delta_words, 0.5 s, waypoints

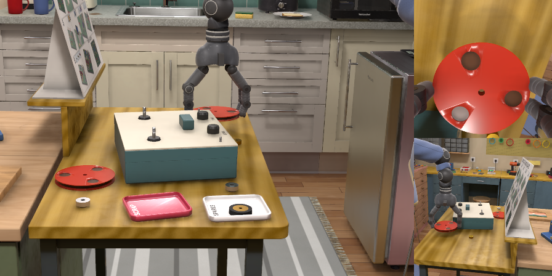R 34 448 1744, 1 100 0, 98 -1 21, 117, tips 0 -74 176, 15 66 178, -15 66 178. Base. Camera 512, 1 29 96, 100 -2 0

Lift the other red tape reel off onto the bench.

R right 1 down 43 near 1 tipaway 0 close 15t500513501i500490501m500491501 B500500500
